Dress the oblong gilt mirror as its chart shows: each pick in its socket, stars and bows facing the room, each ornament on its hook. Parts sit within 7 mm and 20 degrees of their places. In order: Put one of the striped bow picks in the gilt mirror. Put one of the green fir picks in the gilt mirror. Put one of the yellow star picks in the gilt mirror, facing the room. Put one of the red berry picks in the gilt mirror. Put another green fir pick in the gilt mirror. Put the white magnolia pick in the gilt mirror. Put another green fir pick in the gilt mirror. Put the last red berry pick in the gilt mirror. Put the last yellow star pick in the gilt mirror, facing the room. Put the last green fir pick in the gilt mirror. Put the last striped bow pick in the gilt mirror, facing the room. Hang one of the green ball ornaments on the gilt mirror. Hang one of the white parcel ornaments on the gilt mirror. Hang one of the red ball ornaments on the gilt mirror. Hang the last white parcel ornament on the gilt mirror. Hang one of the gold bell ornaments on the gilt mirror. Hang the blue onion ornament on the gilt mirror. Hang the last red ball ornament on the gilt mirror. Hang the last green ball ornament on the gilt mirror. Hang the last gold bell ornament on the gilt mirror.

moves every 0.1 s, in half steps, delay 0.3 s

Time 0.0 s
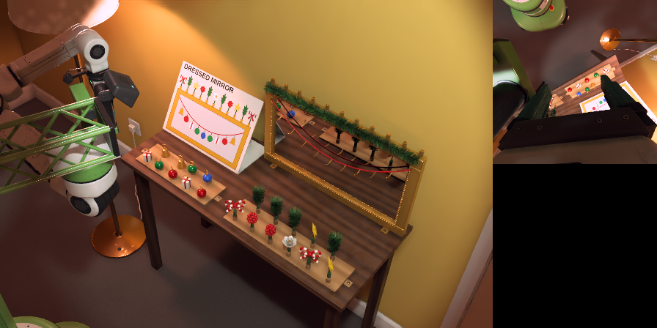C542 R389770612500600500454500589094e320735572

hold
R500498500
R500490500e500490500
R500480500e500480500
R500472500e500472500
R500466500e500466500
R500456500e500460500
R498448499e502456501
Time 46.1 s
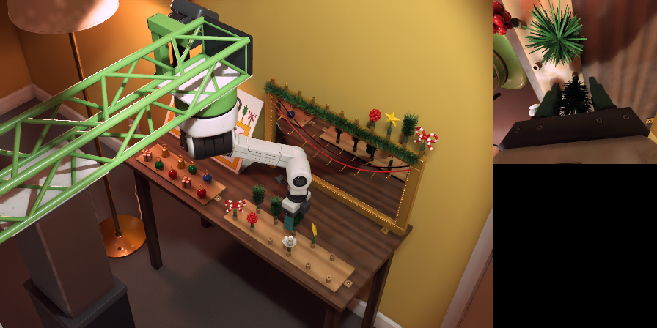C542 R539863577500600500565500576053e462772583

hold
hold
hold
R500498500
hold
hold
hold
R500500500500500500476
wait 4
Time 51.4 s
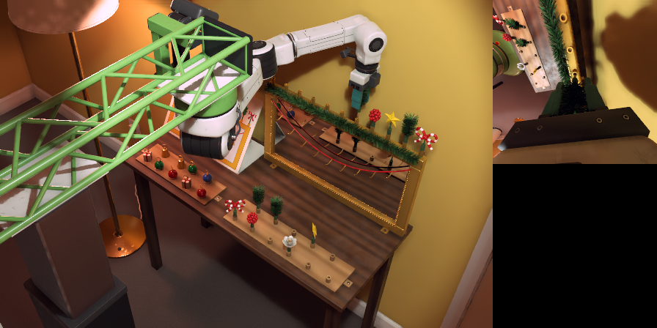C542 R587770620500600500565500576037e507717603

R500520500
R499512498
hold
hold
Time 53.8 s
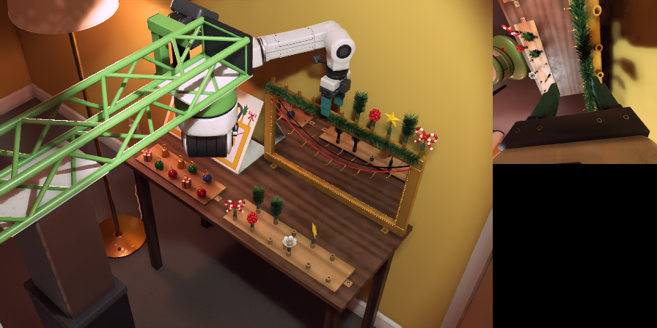C542 R560776612500600501565499576062e477724607

R460592413e467562480
R465594416e473562478
R468598419e478564474
R468598422e481562472
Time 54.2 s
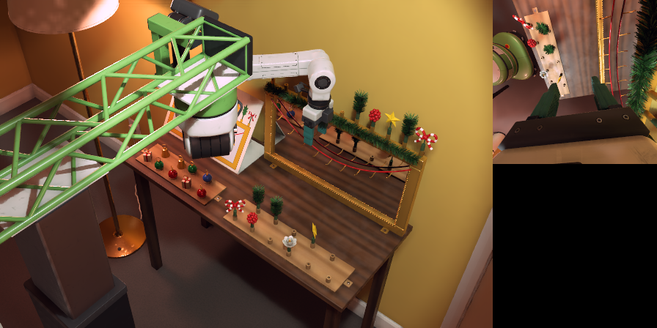C542 R549790595500600501565499576062e467736604

R468598422e482560470
R469598421
R469598421
R472600427
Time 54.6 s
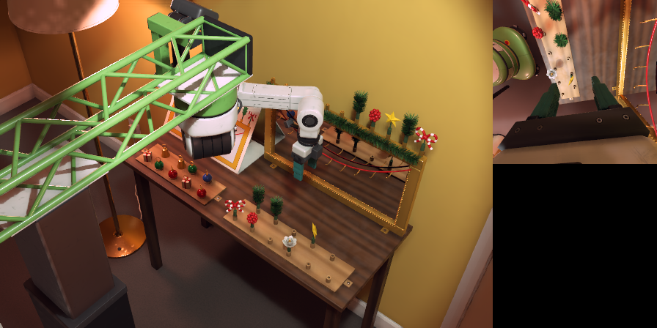C542 R542814576500600500565500576062e462750598

R474600436
R479596447
R484590463
R490586479
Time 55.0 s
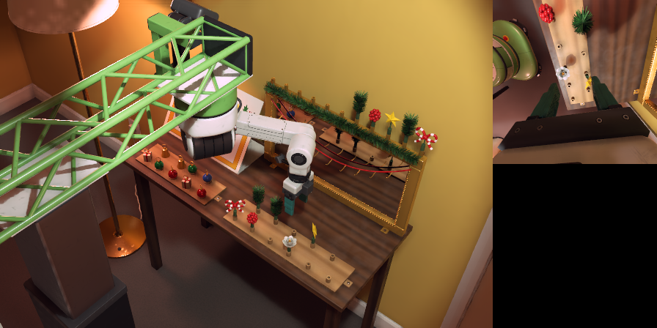C542 R536836560500600500565500576062e460762590

R495586491
R497582497
R499570498
R500548500
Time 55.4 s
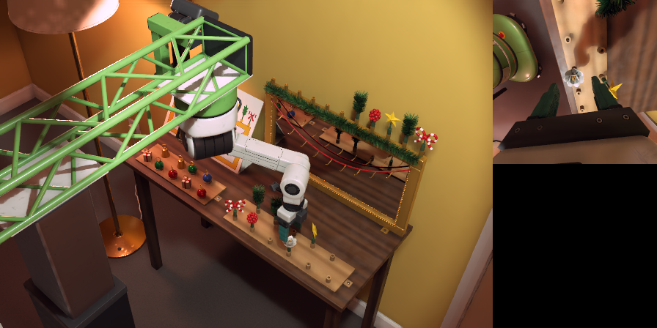C542 R533853555500600500565500576062e460770584

R500522500
hold
hold
hold
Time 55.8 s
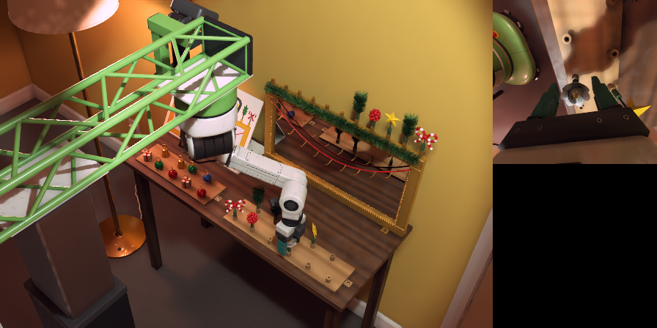C542 R533866555500600500565500576062e462774581

hold
R500498500
R501498502
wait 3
R500498500500500500476
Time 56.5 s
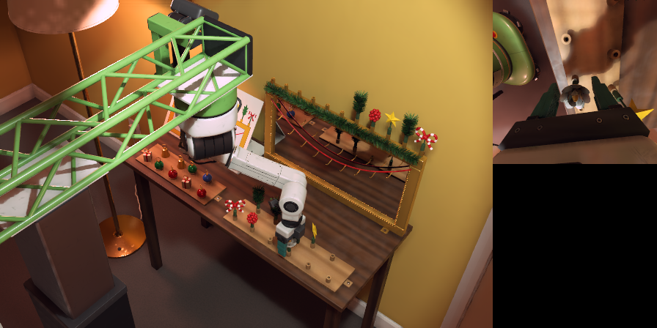C542 R533866555500600500565500576062e462774581

hold
hold
hold
hold
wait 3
